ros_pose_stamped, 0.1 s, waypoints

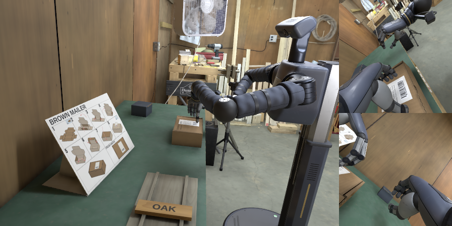R 497 -244 131, 77 -3 -64, 64 10 76, 23, tips 15 28 124, 21 66 125, 4 65 126, -12 66 121, -28 68 109. L 493 -40 120, 1 -3 -100, -14 99 -3, 76, tips 16 6 123, 21 -85 126, 4 -86 125, -13 -85 122, -28 -88 109. Base. Camera 417 1315 579, 16 -94 -31, -98 -19 6
right_pose: {position: {x: 0.4969, y: -0.2441, z: 0.1309}, orientation: {x: 0.612, y: 0.667, z: 0.275, w: 0.323}}
right_gripper: {position: 0.0230}
right_thumb: {thumb_x: 0.0150, thumb_y: 0.0275, thumb_z: 0.1240}
right_index: {index_x: 0.0210, index_y: 0.0656, index_z: 0.1253}
right_middle: {middle_x: 0.0042, middle_y: 0.0654, middle_z: 0.1256}
right_ring: {ring_x: -0.0123, ring_y: 0.0663, ring_z: 0.1212}
right_little: {little_x: -0.0278, little_y: 0.0679, little_z: 0.1094}
left_pose: {position: {x: 0.4935, y: -0.0398, z: 0.1195}, orientation: {x: -0.072, y: 0.997, z: -0.016, w: 0.004}}
left_gripper: {position: 0.0759}
left_thumb: {thumb_x: 0.0162, thumb_y: 0.0057, thumb_z: 0.1228}
left_index: {index_x: 0.0210, index_y: -0.0849, index_z: 0.1256}
left_middle: {middle_x: 0.0040, middle_y: -0.0855, middle_z: 0.1250}
left_ring: {ring_x: -0.0127, ring_y: -0.0850, ring_z: 0.1220}
left_little: {little_x: -0.0277, little_y: -0.0876, little_z: 0.1093}
base: {forward: 0.0000, left: 0.0000, turn_left: 0.000}

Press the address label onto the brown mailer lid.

right_pose: {position: {x: 0.4962, y: -0.2445, z: 0.1307}, orientation: {x: 0.613, y: 0.667, z: 0.275, w: 0.323}}
right_gripper: {position: 0.0234}
right_thumb: {thumb_x: 0.0151, thumb_y: 0.0271, thumb_z: 0.1240}
right_index: {index_x: 0.0210, index_y: 0.0657, index_z: 0.1253}
right_middle: {middle_x: 0.0042, middle_y: 0.0653, middle_z: 0.1256}
right_ring: {ring_x: -0.0123, ring_y: 0.0657, ring_z: 0.1213}
right_little: {little_x: -0.0278, little_y: 0.0680, little_z: 0.1094}
left_pose: {position: {x: 0.4920, y: -0.0296, z: 0.1374}, orientation: {x: -0.071, y: 0.997, z: -0.016, w: 0.000}}
left_gripper: {position: 0.0685}
left_thumb: {thumb_x: 0.0153, thumb_y: -0.0045, thumb_z: 0.1245}
left_index: {index_x: 0.0210, index_y: -0.0848, index_z: 0.1256}
left_middle: {middle_x: 0.0040, middle_y: -0.0855, middle_z: 0.1254}
left_ring: {ring_x: -0.0129, ring_y: -0.0862, ring_z: 0.1220}
left_little: {little_x: -0.0275, little_y: -0.0877, little_z: 0.1093}
base: {forward: -0.0001, left: 0.0000, turn_left: -0.001}
